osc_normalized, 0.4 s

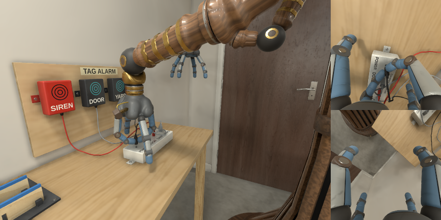R 585 43 292, 1 3 -100, 95 30 2, 195, tips 0 -110 179, 109 0 179, 0 109 179, -109 0 179. L 399 514 59, 7 -1 -100, 17 99 0, 6, tips 0 12 163, 114 0 177, 0 -14 162, -114 0 177. Base. Camera -78 767 302, 75 -62 -23, -64 -77 -1

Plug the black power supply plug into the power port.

[0.000, 0.000, 0.000, 0.000, 0.000, 0.000, -1.00, 0.000, 0.000, 0.000, 0.000, 0.000, 0.000, 0.000, 0.000, 0.000, 0.000, 0.000, 0.000, 0.004, 0.004, -0.034, 0.000, 0.000, 0.000, 1.00, 0.000, 0.000, 0.000, 0.000, 0.000, 0.000, 0.000, 0.000, 0.000, 0.000, 0.000, 0.000, 0.000, 0.000, 0.000]
